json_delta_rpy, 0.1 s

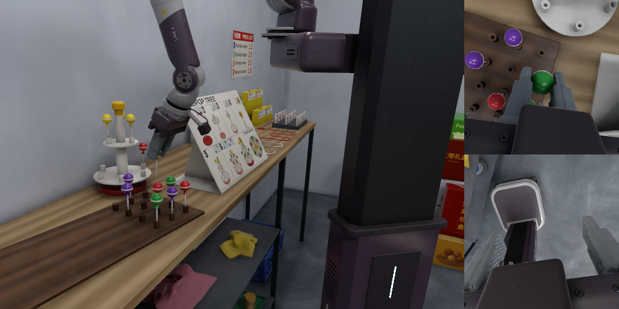R 328 -249 323, 0 0 -100, 0 -100 0, 94. L 117 509 149, 30 36 -89, 77 -64 0, 25. Base. Camera -769 512 401, 93 -22 -28, -22 -98 3

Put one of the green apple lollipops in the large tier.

{"left": {"position": {"x": 19.8, "y": 5.0, "z": -0.3}, "rotation": {"roll": -0.4, "pitch": 0.1, "yaw": 0.5}, "grip": 0.00}}
